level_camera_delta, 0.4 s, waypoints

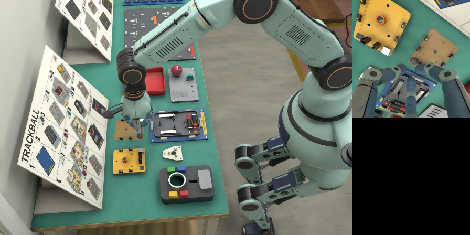R -114 901 700, 1 100 0, -8 0 100, 19, tips 0 -18 146, 15 8 146, -15 8 146. Base. Camera 972, 0 78 63, 100 -1 0

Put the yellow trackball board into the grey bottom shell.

R508498413500500500495t500501500i499500500m501500500 B500500500
